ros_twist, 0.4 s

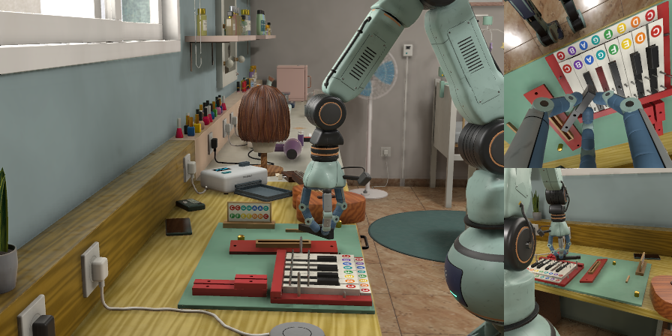R 333 79 111, 0 0 -100, 79 61 0, 18, tips 0 -18 146, 15 8 145, -14 8 146. Base. Camera 371 1483 521, 8 -98 -20, -100 -8 -1

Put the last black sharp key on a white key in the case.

twist: {linear: {x: -0.014, y: 0.068, z: -0.008}, angular: {x: -0.01, y: 0.00, z: 1.49}}
gripper: {position: 0.003}
thumb: {thumb_x: 0.000, thumb_y: 0.000, thumb_z: 0.000}
index: {index_x: 0.000, index_y: 0.000, index_z: 0.000}
middle: {middle_x: 0.000, middle_y: 0.000, middle_z: 0.000}
cmd_vel: {linear: {x: 0.000, y: 0.000}, angular: {z: 0.000}}
